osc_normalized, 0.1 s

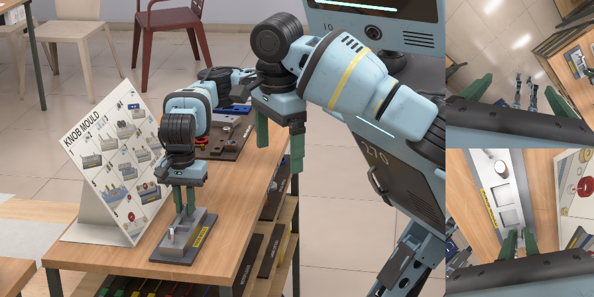R 530 -230 52, 0 0 -100, 76 -65 0, 19. L 508 200 365, 0 0 -100, 0 -100 0, 110. Base. Camera 1074 1230 920, -37 -83 -42, -90 43 -5

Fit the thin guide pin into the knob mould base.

[0.000, 0.000, 0.000, 0.000, 0.000, 0.000, 0.50, 0.000, 0.000, 0.000, 0.000, 0.000, 0.000, -1.00, 0.000, 0.000, 0.000]
